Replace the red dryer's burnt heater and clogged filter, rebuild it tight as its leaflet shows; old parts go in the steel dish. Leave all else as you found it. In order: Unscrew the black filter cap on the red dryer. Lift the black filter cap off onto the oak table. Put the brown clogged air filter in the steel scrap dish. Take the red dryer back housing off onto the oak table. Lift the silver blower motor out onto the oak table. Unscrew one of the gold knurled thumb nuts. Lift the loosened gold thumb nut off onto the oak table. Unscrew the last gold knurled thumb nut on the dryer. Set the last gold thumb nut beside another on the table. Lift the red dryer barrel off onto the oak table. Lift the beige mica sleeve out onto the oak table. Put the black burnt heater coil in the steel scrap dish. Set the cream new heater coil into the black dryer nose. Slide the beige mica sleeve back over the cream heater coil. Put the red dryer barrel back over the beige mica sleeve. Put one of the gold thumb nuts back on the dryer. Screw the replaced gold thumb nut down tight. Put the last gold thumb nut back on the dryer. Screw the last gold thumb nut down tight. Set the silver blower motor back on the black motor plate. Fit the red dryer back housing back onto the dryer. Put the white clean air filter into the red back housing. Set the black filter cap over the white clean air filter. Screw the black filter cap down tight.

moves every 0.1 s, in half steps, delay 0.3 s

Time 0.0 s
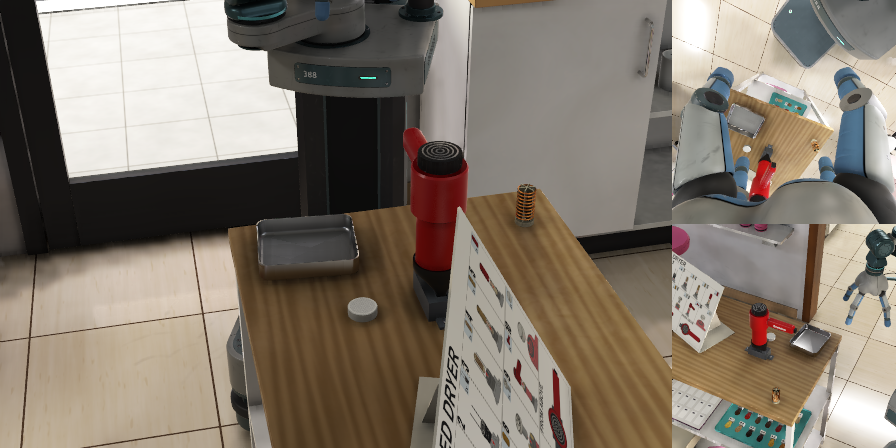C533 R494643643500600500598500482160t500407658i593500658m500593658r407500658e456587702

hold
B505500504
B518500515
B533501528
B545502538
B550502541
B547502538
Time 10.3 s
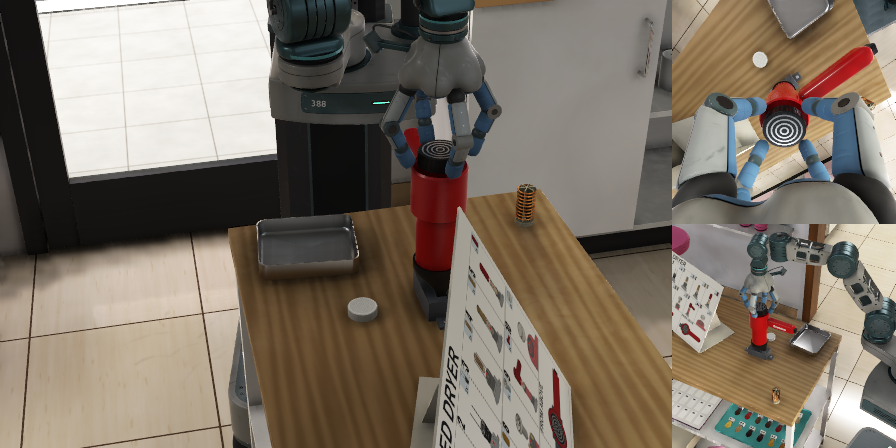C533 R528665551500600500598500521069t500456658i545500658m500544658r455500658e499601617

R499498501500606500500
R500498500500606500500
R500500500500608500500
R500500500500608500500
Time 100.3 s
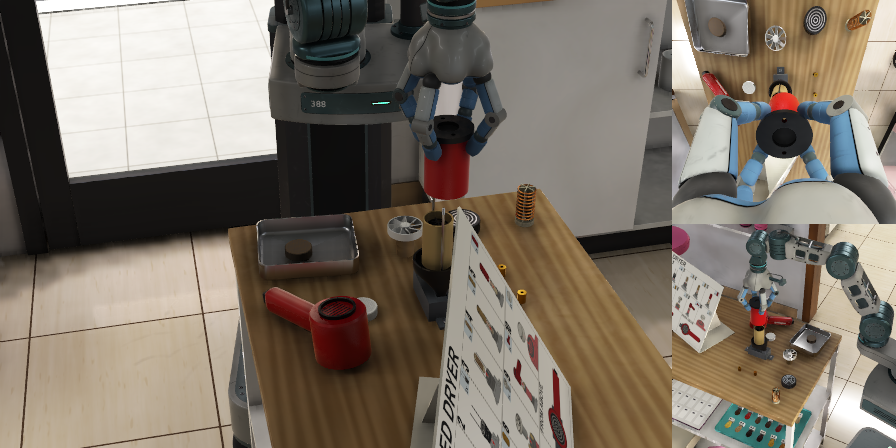C533 R533660553500600500584500445054t500464657i537500657m500537657r464500657e506599619

R582564530500498500500e542512502
R578570528e543516499
R570578525500498500500
R563584521
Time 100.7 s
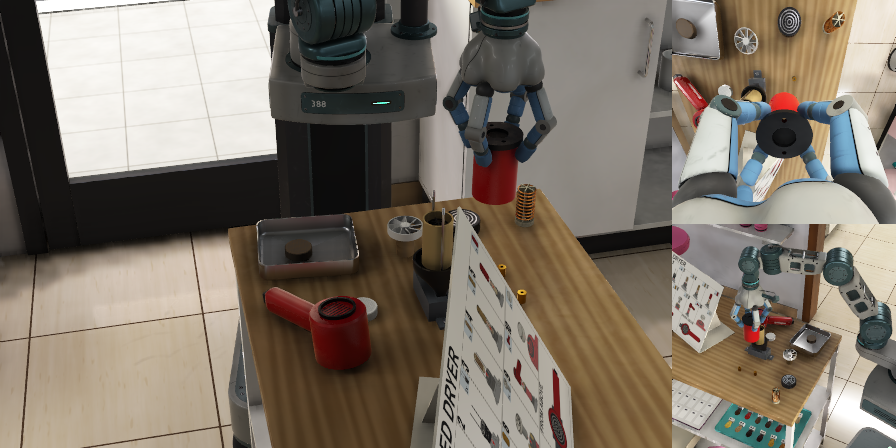C533 R550669558500600500584500446054t500464657i537500657m500537657r464500657e513600620

R552590518499498499500
R540594514499498499500
R525588509
R513576505
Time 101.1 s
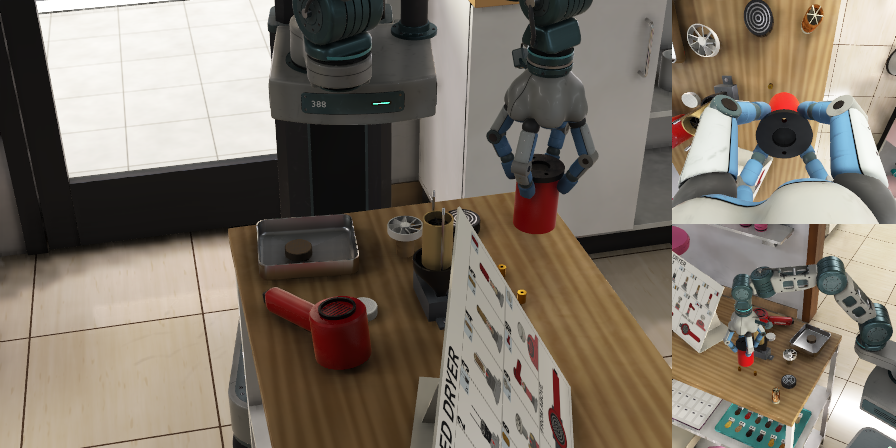C533 R567688564500600500585501447054t500464657i537500657m500537657r464500657e524606618

R503550500
R500528500t500511497i482500494m500481494r517500494
Rt500504499i494500498m500494498r506500498
R499502501500498500500t500499500i501500500m500501500r499500500
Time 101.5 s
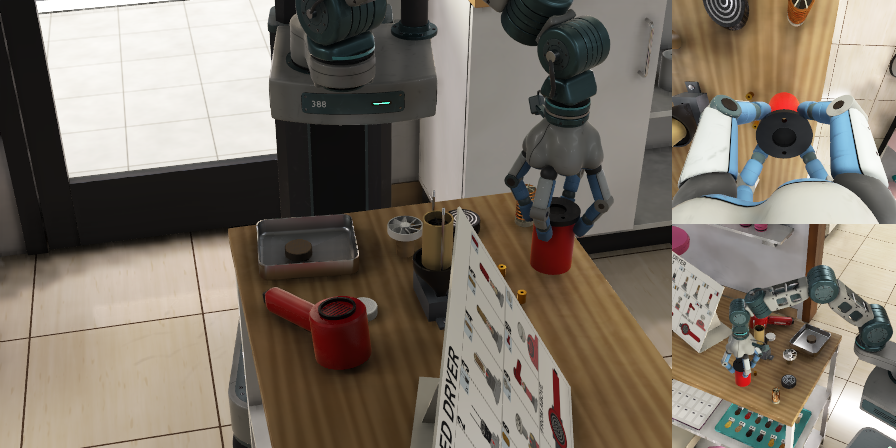C533 R572704566500600500585501448054t500464657i537500657m500537657r464500657e529610616

Rt500497500i503500500m500503500r497500500
Rt500495500i505500500m500505500r495500500
Rt500487500i513500500m500513500r487500500
Rt500489500i510500500m500511500r489500500
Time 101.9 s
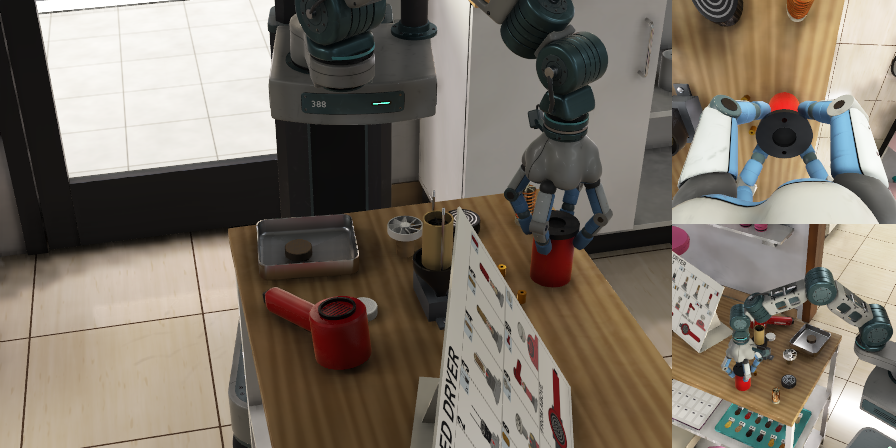C533 R572708566500600500585500448056t500463657i538500657m500538658r463500657e529611615

Rt500494500m500507500
hold
hold
hold
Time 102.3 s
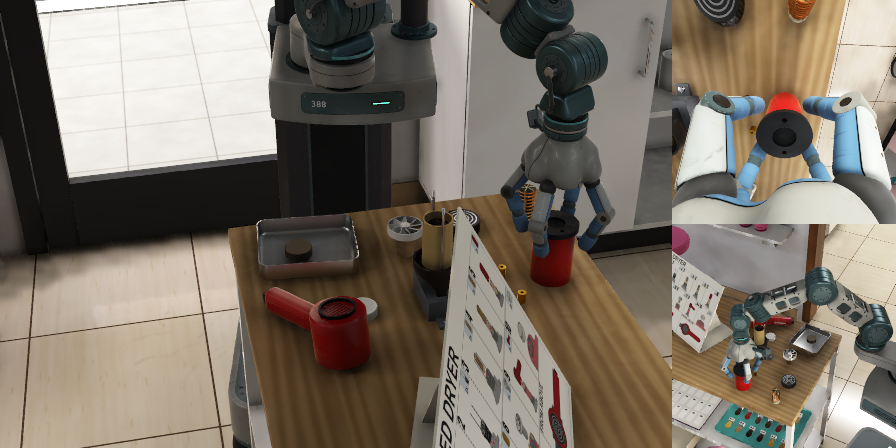C533 R572708566500600500586500448078t500451657i548500657m500548658r452500657e529611615

hold
R499486499
R499470499t500505500i494500500m500494500r506500500
R499450499t500512500i488500500m500488500r512500500
R493438498i488500500m500488500r512500500
R472430490500502500500t500502500i496500499m500495499r504500499
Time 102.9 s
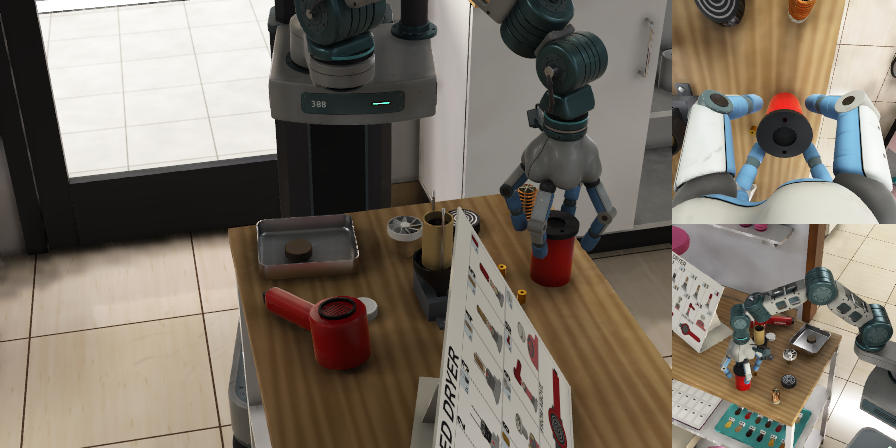C533 R572707566500600500586500448081t500450657i550500657m500550658r450500657e529611616

R448430482t500507498i488500497m500488497r511500497
R429434476500502500500t500503499i496500499m500495499r504500499
R420442473t500508498i489500497m500488497r511500497
R415450470500502500500t500497501i503500501m500503501r496500501
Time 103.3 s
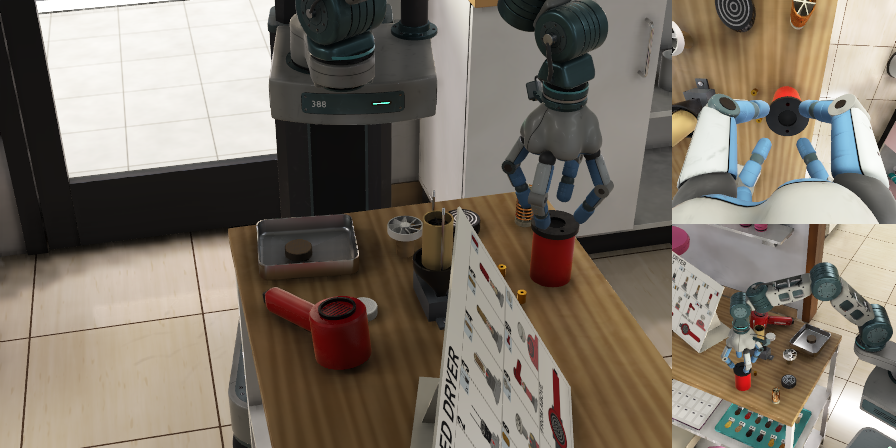C533 R569694565500600500585500448060t500461657i539500657m500539657r461500657e525606618

R411456468t500498502i505500502m500505502r496500502
R409462470501502501500m500507502
R409470470i503500501
R416488471501502501500
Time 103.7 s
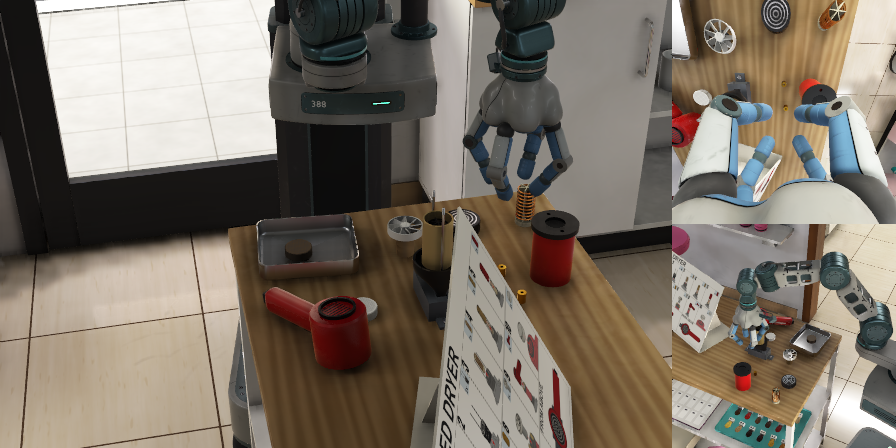C533 R551680559501600499585499447049t500464656i533500656m500532656r466500655e512601619

R430506475500502500500
R458530484
R482550495
R497564500
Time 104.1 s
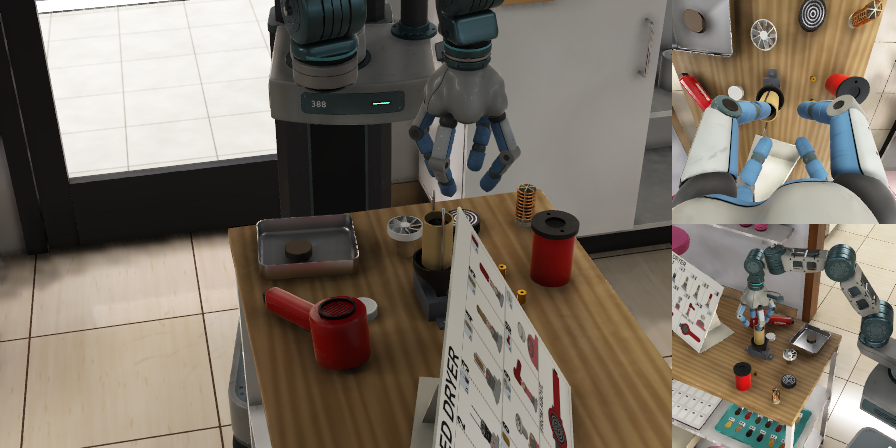C533 R534676553500600500584500446055t500463658i537500657m500537657r463500657e504600618

R500568500
R500554500
R500534500
R501514501
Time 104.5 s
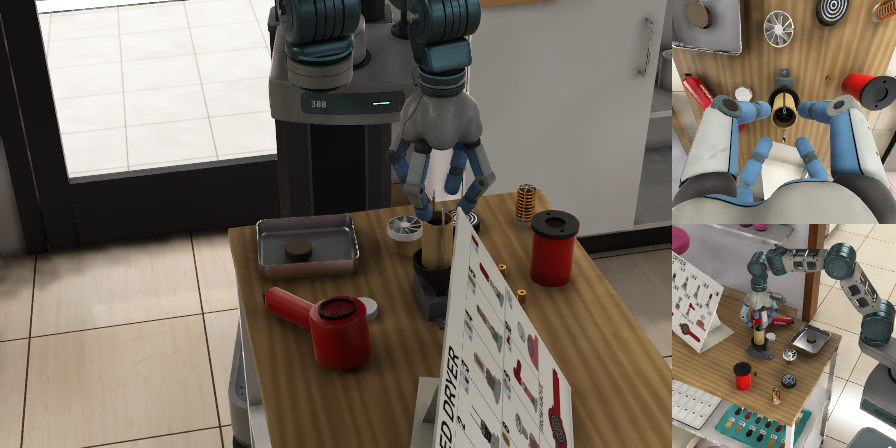C533 R528687551500600500584500446055t500463658i537500657m500537657r463500657e502602615

R500504500
hold
R499500501
hold
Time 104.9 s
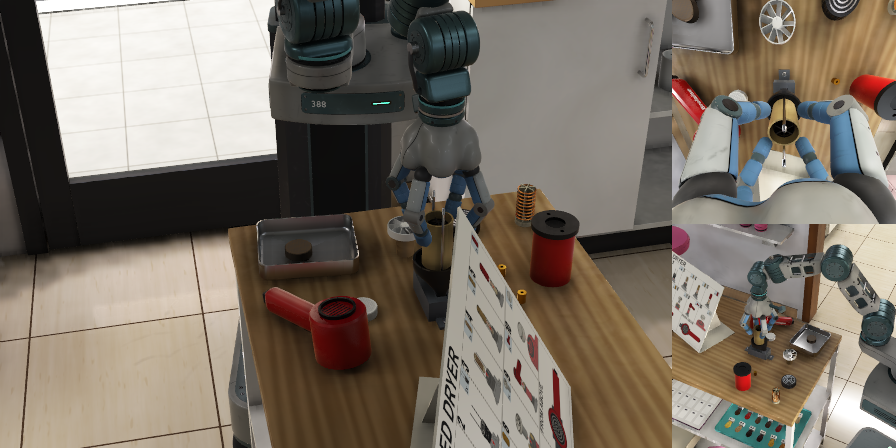C533 R528693551500600500584500445055t500463658i537500657m500537657r463500657e503603614

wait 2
Rt500506500i496500500m500495500r504500500
hold
Rt500506499i496500500r504500500
Rt500506499i496500500m500495500r504500500
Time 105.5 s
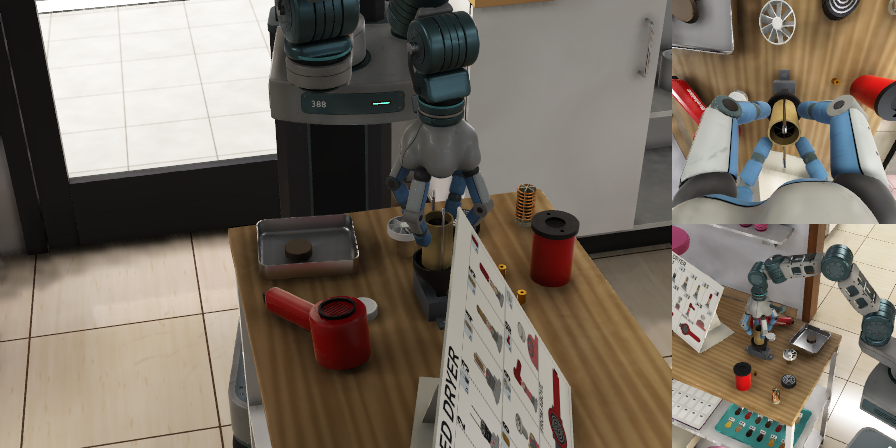C533 R528693551500600500584500445055t500463658i537500657m500537657r463500657e503603614

Rt500505500i496500500m500495500r504500500
Rt500504500i496500500r504500500
R501498499t500499500i496500500m500501500r504500500
R501490499i496500500m500501500r504500500
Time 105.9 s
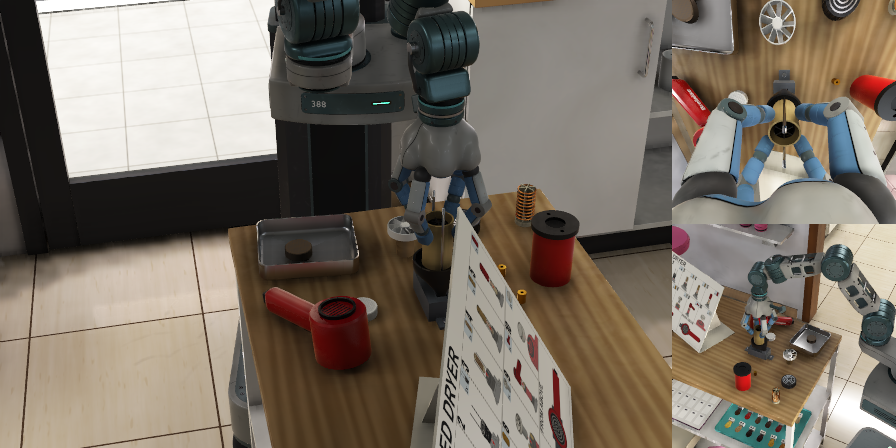C533 R528693551500600500584500445041t500471657i532500657m500531657r468500657e503603614

R500476500t500501500i501500500m500498500r499500500
R500450500t500506499i494500498m500492498r505500498
R500430500t500509497i488500495m500486495r511500495
R500420500t500511495i484500493m500483493r516500493
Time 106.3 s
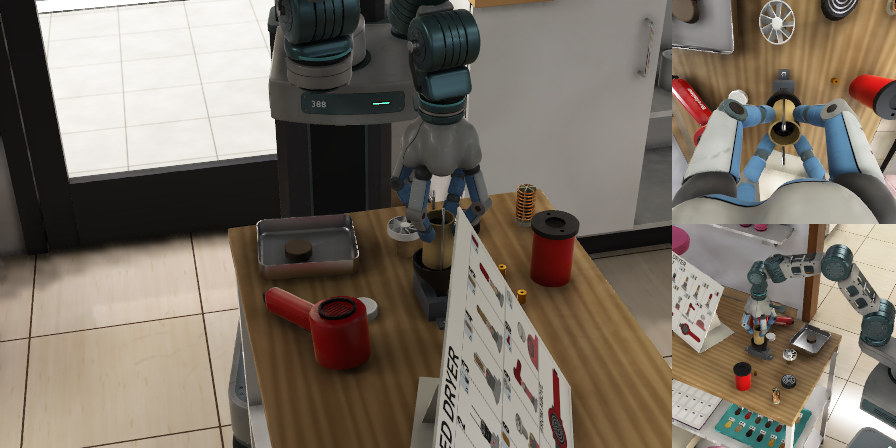C533 R528692551500600500584500445041t500471657i529500658m500531658r471500658e503603614

R500418500
R500418500501502501500t500509496i486500494
R501422504
R511442520501504501500r514500495
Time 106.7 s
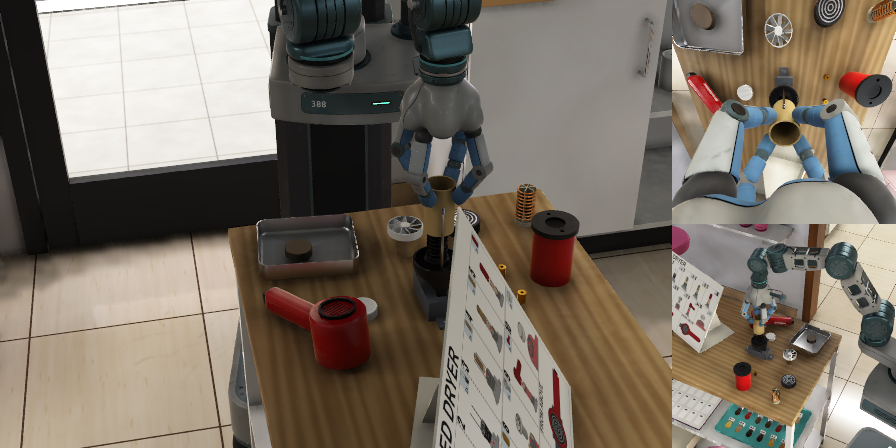C533 R528677551500600499584499445036t500474657i528500657m500529658r472500656e502600617

R520468542500506500500
R532506563500510500500
R537538575500512500500e491476546
R534568572503518500500
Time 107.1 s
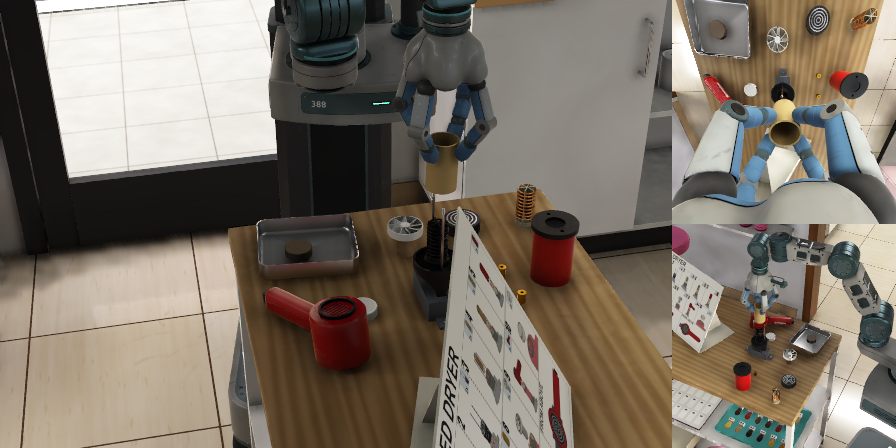C533 R530663554500600500582500443036t500474657i528500657m500529657r472500657e502598620

R526584560501526499500
R522596548501530499500
R518602538500530500500
R513606526500530500500
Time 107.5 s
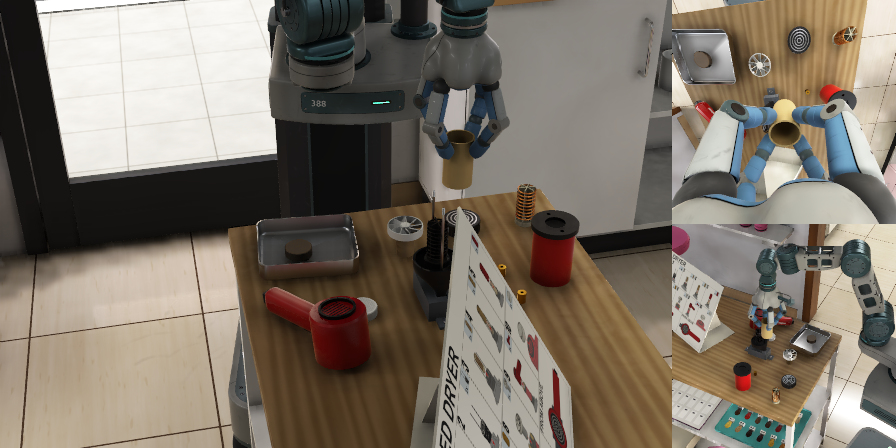C533 R537675570500600500573500432036t500474657i528500657m500529657r473500657e502593630

R508606517500530500500
R505596512501526499500
R503582506500520497500
R499556501499512499500
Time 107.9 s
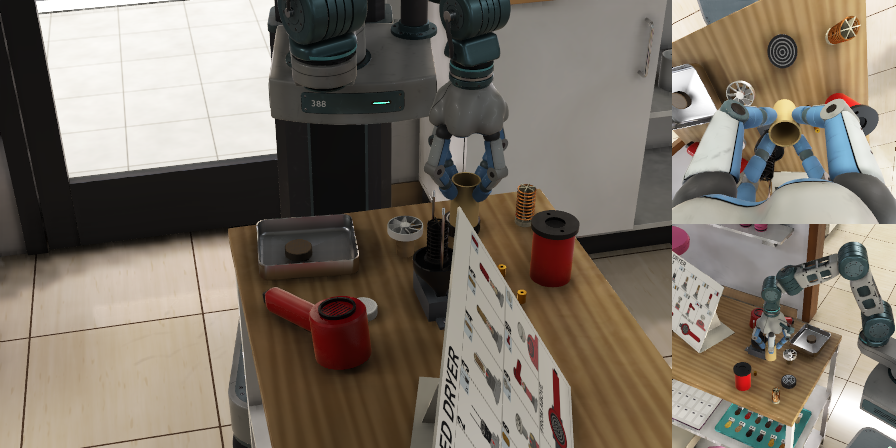C533 R540695576499600500559501419036t500474657i528500657m500529657r473500657e505594629

R497530500t500507498i490500496m500488495r510500496
R500510500t500502500i497500499m500496499r503500499
R500502500t500499500i501500500m500501500r499500500
Rt500497499i503500500m500503500r497500500
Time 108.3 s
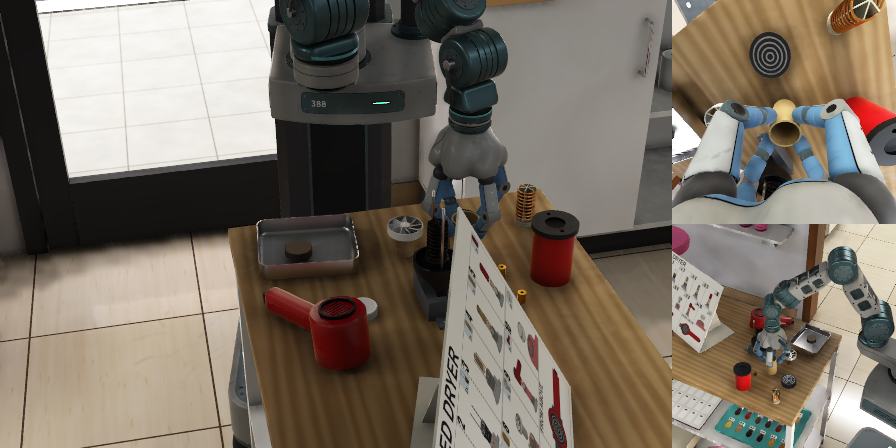C533 R541710577500600500548500412036t500474657i528500657m500529657r473500657e510598623

Rt500495500i505500500m500505500r495500500
Rt500490500i509500500m500509500r491500500
Ri506500501m500506500r493500501
Rt500495500r496500500
